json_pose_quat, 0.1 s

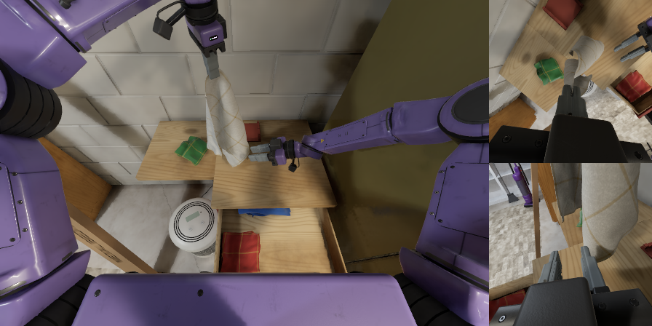R 515 -35 1044, 19 90 -40, 98 -21 0, 31. L 584 85 1313, 21 0 -98, -85 -50 -18, 2. Base. Head 0 54. Camera 123 0 1530, 58 0 -81, 0 -100 0
{"right": {"position": [0.515, -0.035, 1.044], "rotation": [0.344, -0.649, -0.528, -0.426], "gripper": 0.031}, "left": {"position": [0.584, 0.085, 1.313], "rotation": [0.051, -0.860, 0.499, -0.093], "gripper": 0.002}, "base": [0.000, 0.000, 0.000], "head": [-0.001, 0.949]}

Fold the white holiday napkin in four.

{"right": {"position": [0.511, -0.021, 1.043], "rotation": [0.339, -0.656, -0.519, -0.430], "gripper": 0.028}, "left": {"position": [0.584, 0.085, 1.314], "rotation": [0.051, -0.861, 0.498, -0.093], "gripper": 0.000}, "head": [-0.001, 0.946]}
